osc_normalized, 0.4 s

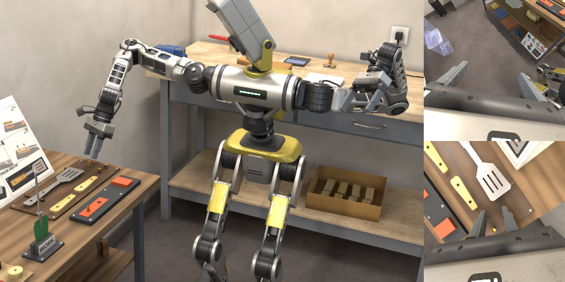R 357 -485 76, 37 -17 -91, -41 -91 0, 34. L 192 366 339, 68 -29 -68, -62 -71 -32, 110. Base. Camera 1888 572 960, -85 -34 -41, -38 92 3

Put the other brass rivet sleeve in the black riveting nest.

[-0.197, -0.121, -0.117, 0.006, 0.009, -0.056, 0.39, 0.000, 0.000, 0.000, 0.000, 0.000, 0.000, -1.00, 0.000, 0.000, 0.000]
